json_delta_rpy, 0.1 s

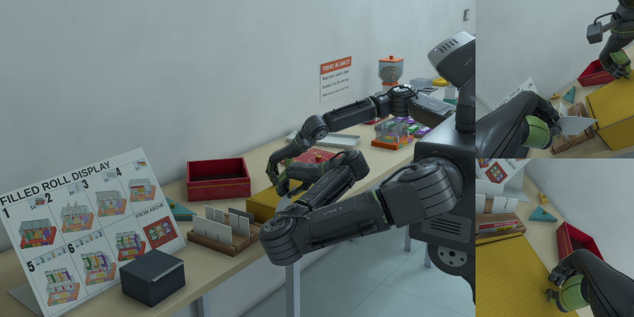R 616 -106 91, 7 4 -100, 93 36 8, 12, tips 15 34 124, 21 61 126, 4 60 125, -12 61 122, -28 63 109. L 453 91 161, 50 5 -86, -86 -10 -50, 0, tips 14 -42 123, 22 -56 123, 4 -57 122, -12 -58 120, -27 -63 110. Base. Camera -253 1196 740, 59 -74 -34, -79 -61 -5

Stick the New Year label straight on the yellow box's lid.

{"right": {"position": {"x": -0.4, "y": 2.2, "z": 5.7}, "grip": 0.13}}
